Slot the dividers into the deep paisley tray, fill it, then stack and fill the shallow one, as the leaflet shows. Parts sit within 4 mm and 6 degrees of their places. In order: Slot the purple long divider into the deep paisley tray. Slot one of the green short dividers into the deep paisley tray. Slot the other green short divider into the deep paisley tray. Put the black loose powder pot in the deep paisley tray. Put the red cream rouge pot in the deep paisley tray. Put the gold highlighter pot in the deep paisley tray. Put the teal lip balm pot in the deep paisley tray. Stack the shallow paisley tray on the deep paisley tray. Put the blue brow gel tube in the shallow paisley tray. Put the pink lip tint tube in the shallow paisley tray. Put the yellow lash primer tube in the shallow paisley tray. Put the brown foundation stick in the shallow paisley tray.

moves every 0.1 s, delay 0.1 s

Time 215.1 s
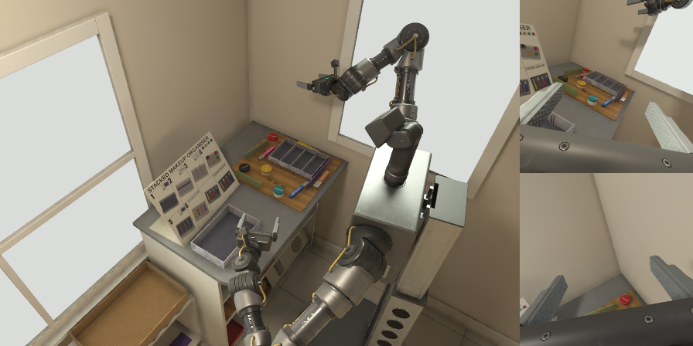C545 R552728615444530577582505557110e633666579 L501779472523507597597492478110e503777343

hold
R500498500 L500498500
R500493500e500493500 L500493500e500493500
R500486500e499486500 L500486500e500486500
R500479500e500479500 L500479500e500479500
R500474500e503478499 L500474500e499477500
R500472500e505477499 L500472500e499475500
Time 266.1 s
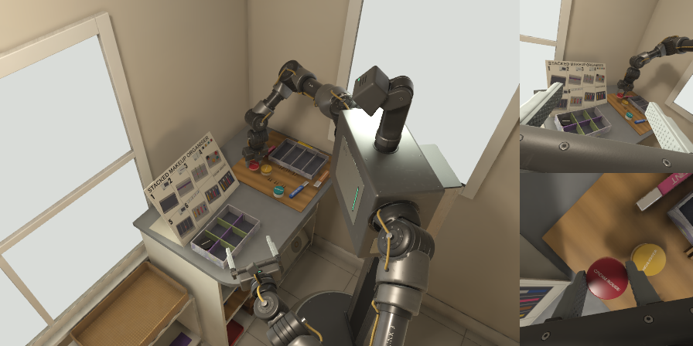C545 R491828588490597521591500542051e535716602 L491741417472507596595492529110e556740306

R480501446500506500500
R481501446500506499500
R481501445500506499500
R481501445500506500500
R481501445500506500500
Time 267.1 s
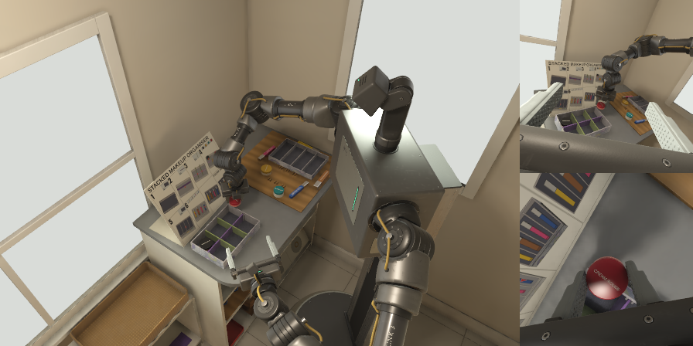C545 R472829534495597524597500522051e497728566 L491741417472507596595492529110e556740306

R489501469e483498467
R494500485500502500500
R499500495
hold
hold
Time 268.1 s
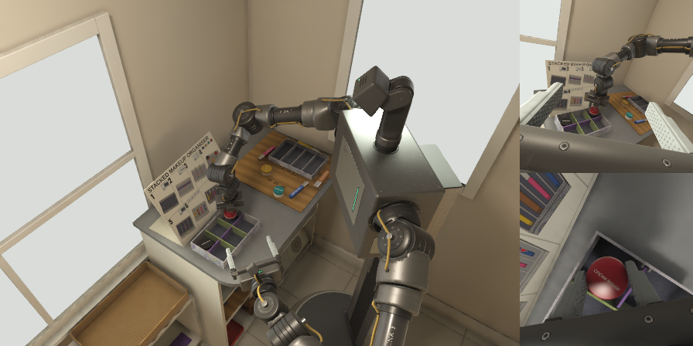C545 R468834523496597524598500518051e490730552 L491741417472507596595492529110e557740306

R500522501
R500520500
R500515499
R500510500500500501510
R501505500500500501506
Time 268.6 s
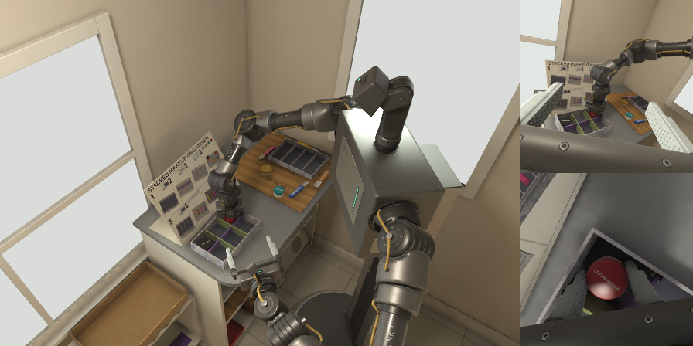C545 R468843523496597524598500518051e491737548 L491741417472507596595492529110e557740306

hold
hold
hold
hold
R500489500
R500477501
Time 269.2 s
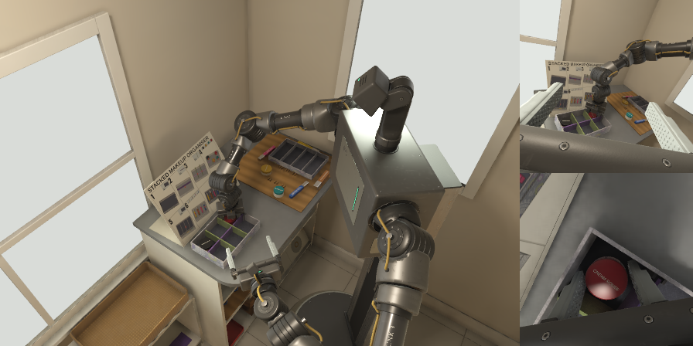C545 R468844523495597524598501518056e491738548 L491741417472507596595492529110e557740306

R501465503500501500500
R505461508499504500514
R512469522497513502500e508478534
R520482538496522504500
R526495548495528504500
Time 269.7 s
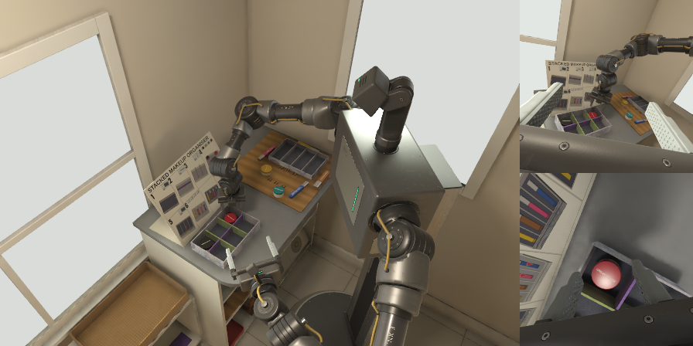C545 R471829529495597522600503507070e492728558 L491742416472507596595492529110e557740306

R527500550494530504500
R527502550494530504500
R528502549494529504500
R527502548494529504500
R527502549495530503500
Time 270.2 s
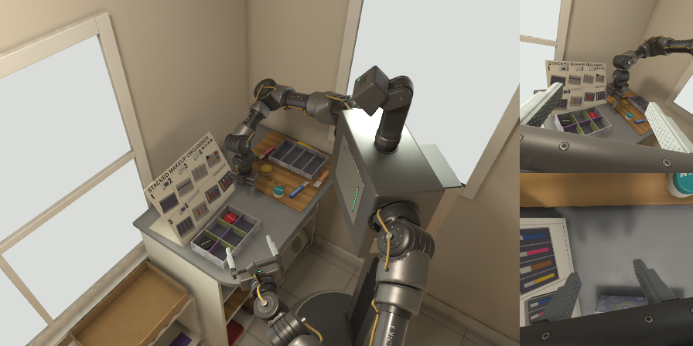C545 R484828553497599514590509457071e510725583 L491741417472507596595492529110e556740306

R527502549495530502500
R527502549495530502500
R526502548495529502500
R526502548495529501500
R527502549495530501500
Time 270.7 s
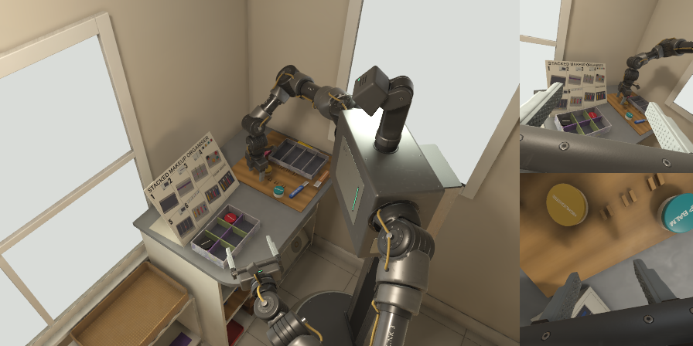C545 R498830577499600507556506417071e532720600 L491741417472507596595492529110e557740306

R526502547495529501500
R521501539496523500500
R515500528497516499500
R507500513499508500500
R503500504
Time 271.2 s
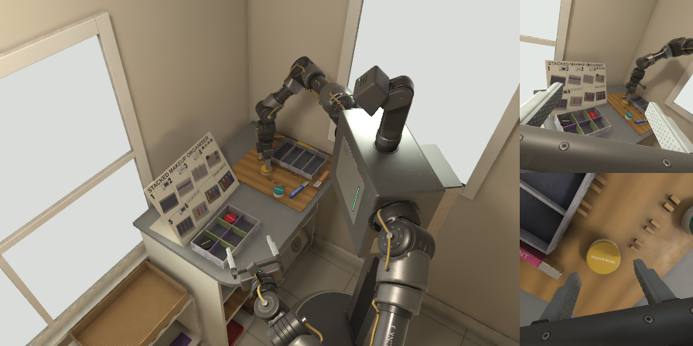C545 R508830596500600500520500402071e547714607 L491741417472507596595492529110e557740306

R500500500500501500500
hold
R500500500
R501506500
R501515500
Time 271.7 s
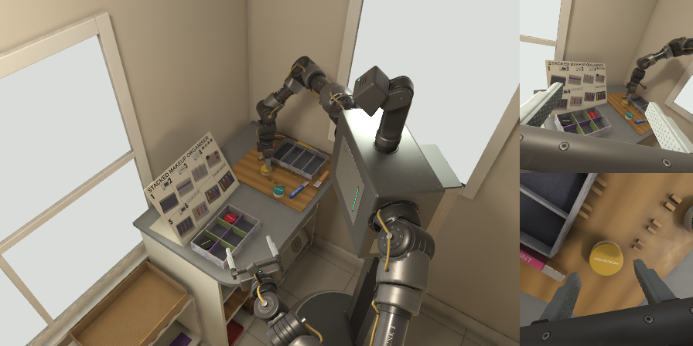C545 R508830597500600500518500402071e547714607 L491741417472507596595492529110e557740306

R501523500e487511494
R500525499
R499521500
R501516500
R501509500
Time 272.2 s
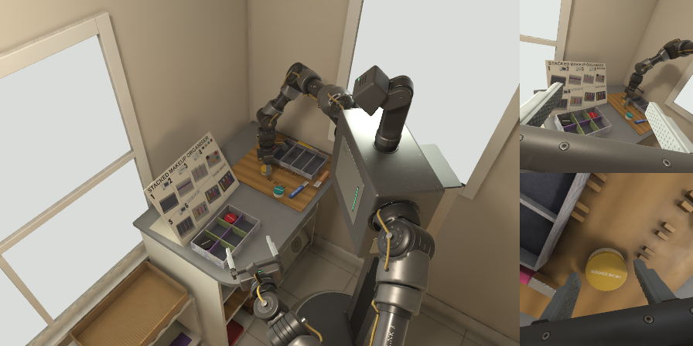C545 R508841597500600500518500402071e543719604 L491742417472507596595492529110e557739306

hold
hold
hold
R499500500500499500472
hold
hold
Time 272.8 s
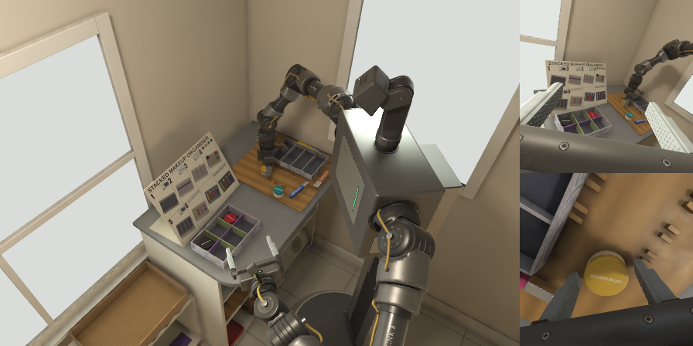C545 R509842597500600500518500402071e542721604 L491741417472507596595492529110e557739306

hold
hold
hold
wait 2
R500489500
R500478499
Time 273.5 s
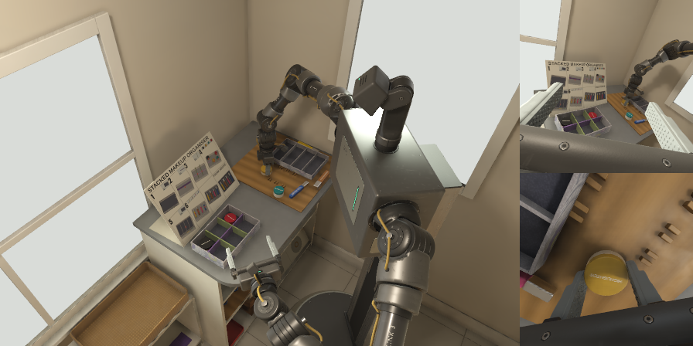C545 R508843597500600500519500402052e542721604 L491741417472507596595492529110e557739306

R499467495
R497464487
R491470473
R486481459
R483492450
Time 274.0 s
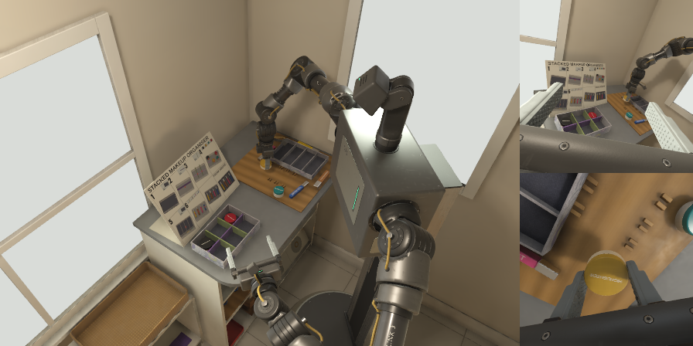C545 R507828592500600500519500402052e546713607 L491741417472507596595492529110e557739306

R481497446
R482500445
R482501445e464514481
R483501446e462514478
R482501446e462515475
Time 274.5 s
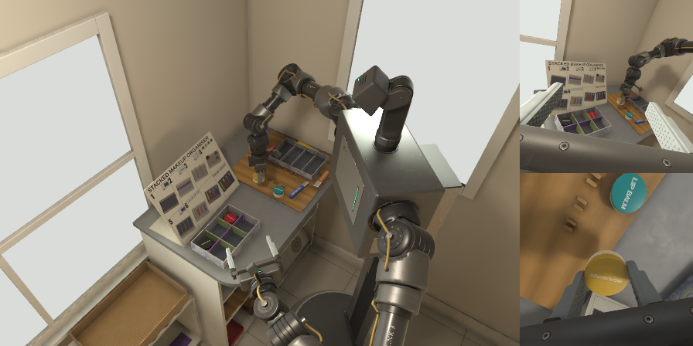C545 R498827566500600500519500402052e532720600 L491741417472507596595492529110e557739306

R482501445e462517471
R482501445e462515468
R483501446e463515465
R483501446e464514462
R482501446e465512460
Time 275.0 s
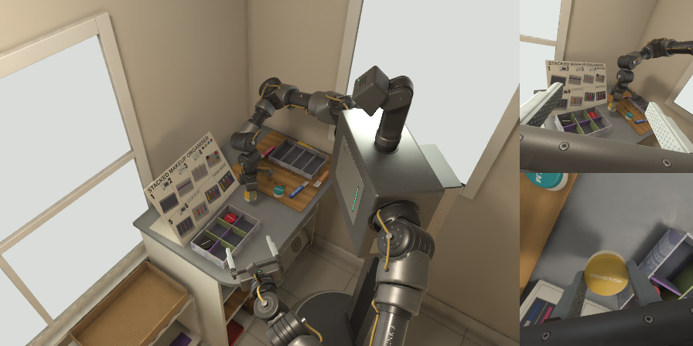C545 R489827539500600500519500402052e513727585 L491741417472507596595492529110e557740306

R481501445e466511456
R482502446e469510455
R482502445
R482502446
R483501447
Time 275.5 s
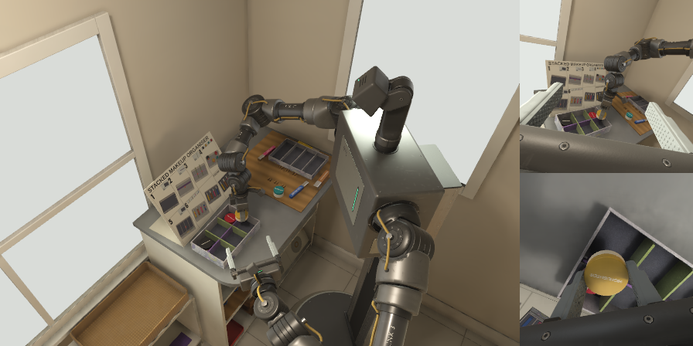C545 R480828512500600500519500402052e497733564 L491742417472507596595492529110e556740306

R486501458
R491501470
R495501485
hold
hold
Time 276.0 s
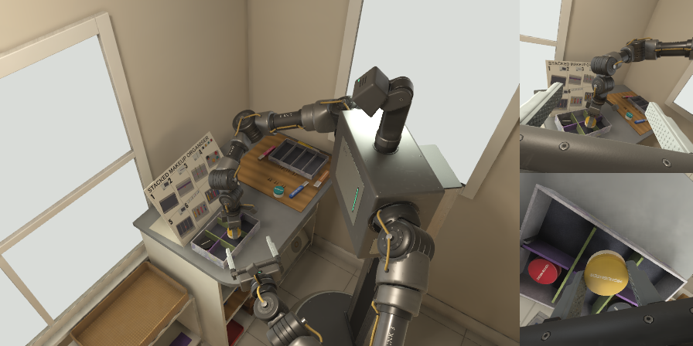C545 R474829493500600500519500402052e490736546 L491742417472507596595492529110e556740306

hold
hold
R500508500
R500517500
R501522501
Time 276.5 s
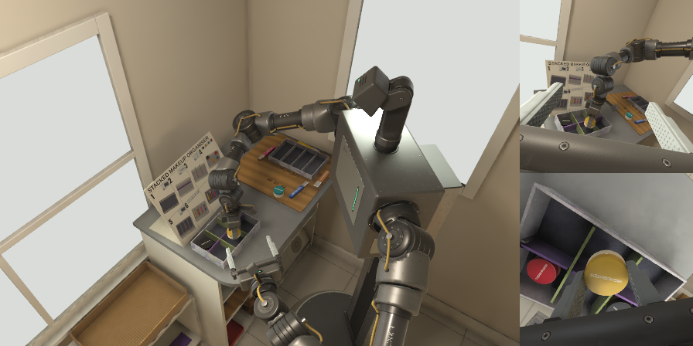C545 R473830493500600500519500402052e490737546 L491741417472507596595492529110e556740306

R500522501e503509496
R501522501
R500520499
R500515499
R500510500500501500510
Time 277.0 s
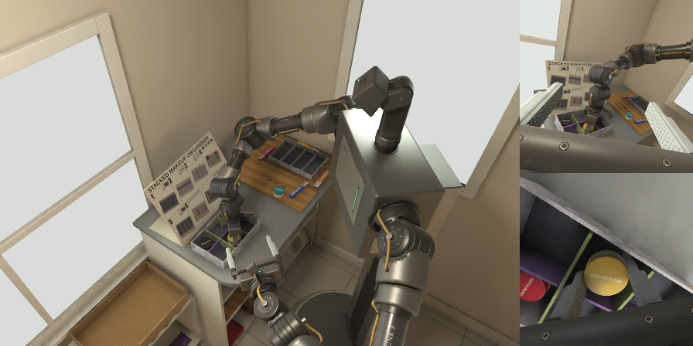C545 R474841493500600500519500402052e492742543 L491741417472507596595492529110e556740306

R500505501500501500506
hold
hold
hold
hold
R500490500
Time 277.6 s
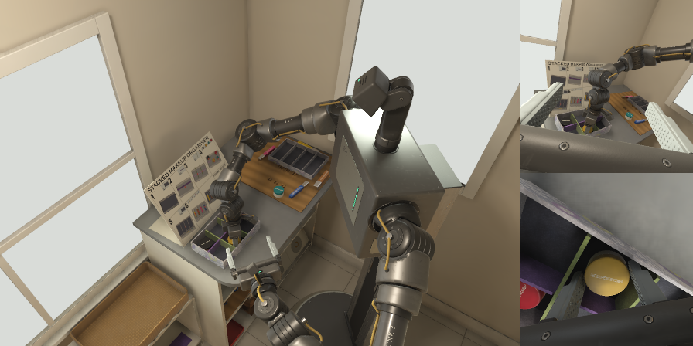C545 R474844493500600500518500402058e492744542 L491741417472507596595492529110e556740306

R500479500
R501467502
R506464508500499500506
R514471520
R524483533500500500500e511487538
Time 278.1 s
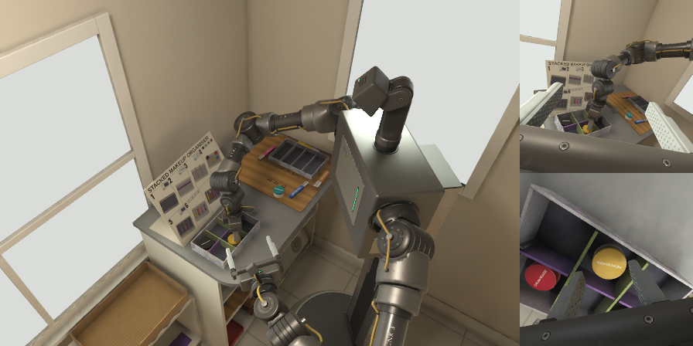C545 R475831495500600500519500402060e491738547 L491741417472507596595492529110e556740306

R530494542e518492544
R532498545e522493546
R533501546
R532501544
R533501544
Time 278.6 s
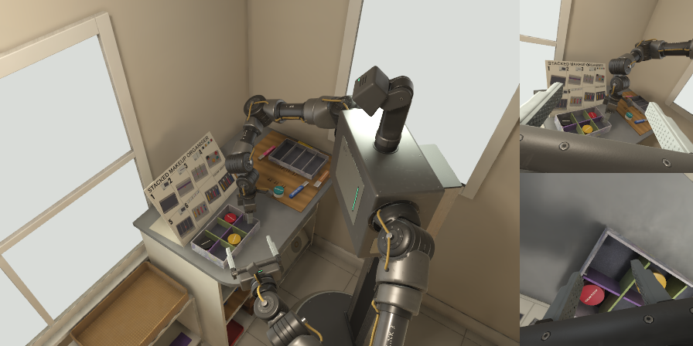C545 R490828516500600500518500402064e500734568 L491741417472507596595492529110e556740306

R532501545
R533501545
R532501545
R532500544
R532501545
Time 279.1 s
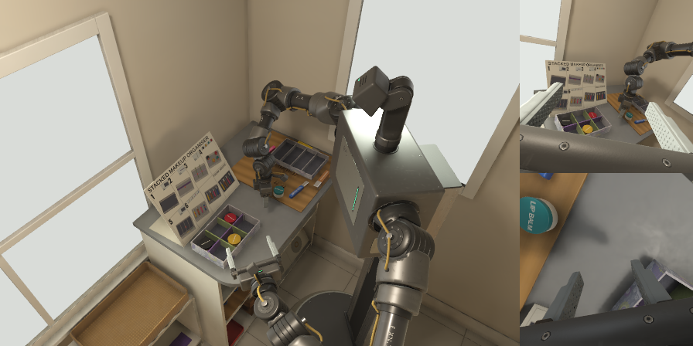C545 R506829538500600500518500402064e518730588 L491741417472507596595492529110e556740306

R532501544
R531501543
R525500535
R518500525
R510500513
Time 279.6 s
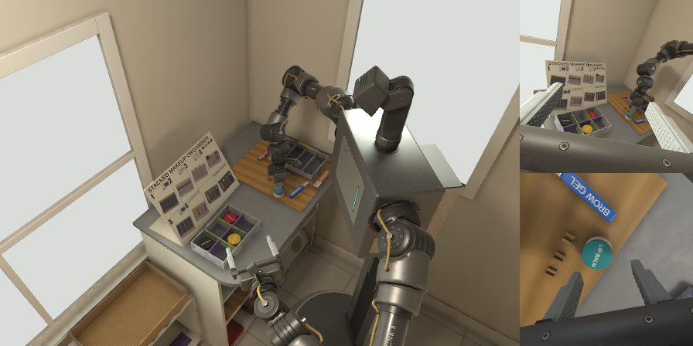C545 R520829558500600500518500402064e539722603 L491741417472507596595492529110e556740306

hold
hold
hold
hold
R500510500
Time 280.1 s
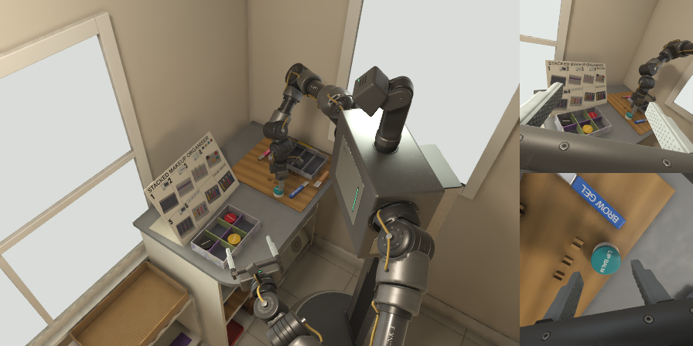C545 R522829560500600500518500402064e542720604 L491741417472507596595492529110e556740306

R499520500
R500525500e492512494
R500523500e493510495
R500518500500500501500e495508496
R500512500
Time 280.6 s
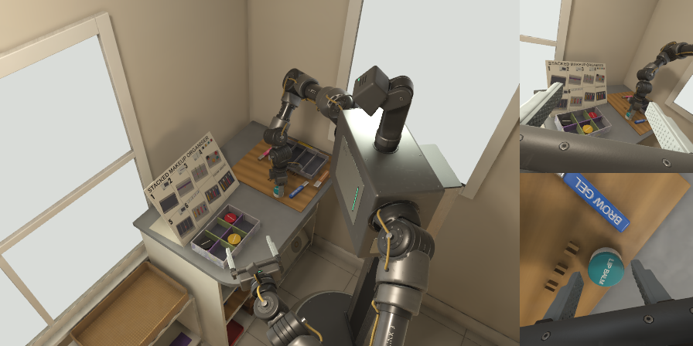C545 R522839560500600500518500402064e539724602 L491741417472507596595492529110e557739306

R500505500
hold
hold
R500500500500500500472
hold
hold
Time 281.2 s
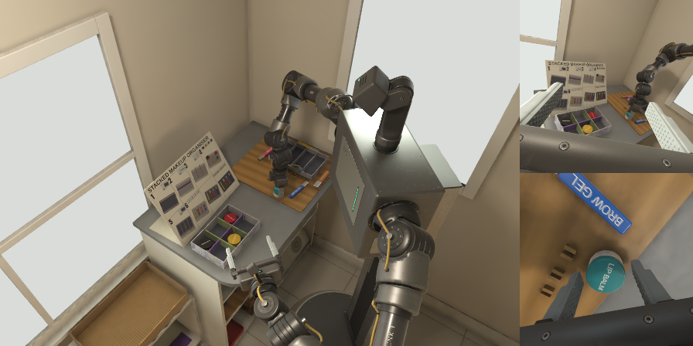C545 R522841560499600500518500402059e539726601 L491741417472507596595492529110e557740306

hold
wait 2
R500490500
R500479500
R497467497
R494464491
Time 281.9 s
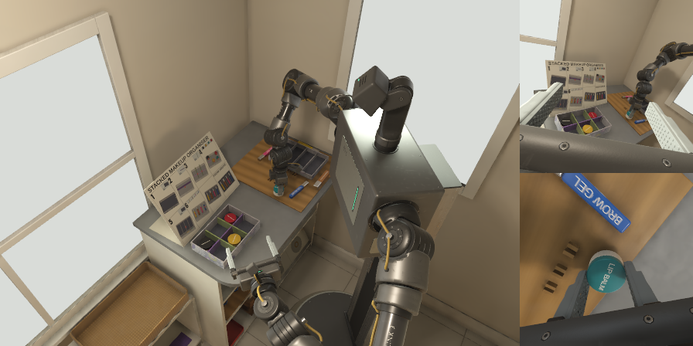C545 R522837560499600500518500402047e540724602 L491741417472507596595492529110e557740306

R484470478
R476482466
R468492457
R467498455
R466501453e451517464
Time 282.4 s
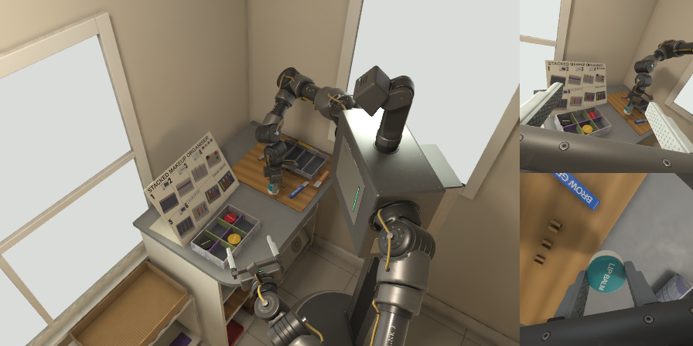C545 R513825548499600500518500402047e531724599 L491741417472507596595492529110e557740306

R468502454e453514461
R467502454e456512459
R468503454e461512458
R467503455e465511457
R468503456e468508458
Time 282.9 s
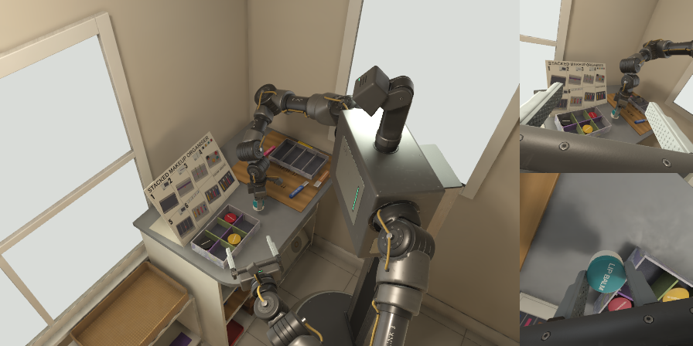C545 R497826525500600500518500402047e509731579 L491741417472507596595492529110e557739306

R475503464
R482501475
R491501487
hold
hold
